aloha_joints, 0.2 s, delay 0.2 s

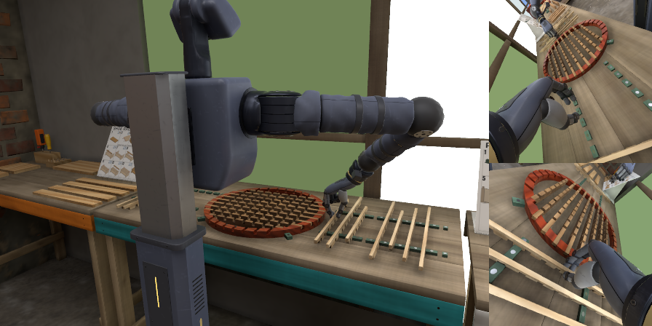R joints 86 65 -119 102 125 -42 -81, 422 -262 807, 0 0 -100, -1 100 0, 4, tips 15 36 124, 24 55 126, 6 56 125, -9 40 59, -20 38 54. L joints 78 77 -90 87 126 -75 -88, 450 400 914, 0 0 -100, 0 100 0, 24, tips 14 -27 124, 24 -66 126, 6 -66 125, -9 -40 66, -22 -39 59. Torso joints 687. Base. Camera -693 -573 1269, 83 50 -23, 50 -86 -4
[1.366, 1.343, -1.562, 1.527, 2.195, -1.303, -1.542, 0.25, 0.014, -0.027, 0.124, 0.024, -0.066, 0.126, 0.006, -0.066, 0.125, -0.009, -0.040, 0.066, -0.022, -0.039, 0.059, 1.500, 1.140, -2.078, 1.773, 2.184, -0.739, -1.410, 0.04, 0.015, 0.036, 0.124, 0.024, 0.055, 0.126, 0.006, 0.056, 0.125, -0.009, 0.040, 0.059, -0.020, 0.038, 0.054, 0.687, 0.000, 0.000, 0.000]

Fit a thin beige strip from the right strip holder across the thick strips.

[1.359, 1.339, -1.566, 1.519, 2.197, -1.297, -1.550, 0.25, 0.015, -0.027, 0.124, 0.024, -0.067, 0.126, 0.006, -0.066, 0.125, -0.009, -0.040, 0.066, -0.021, -0.039, 0.059, 1.635, 1.144, -2.088, 1.886, 2.129, -0.776, -1.231, 0.00, 0.017, 0.054, 0.118, 0.022, 0.046, 0.122, 0.006, 0.049, 0.121, -0.010, 0.040, 0.060, -0.020, 0.039, 0.054, 0.691, 0.000, 0.000, 0.000]
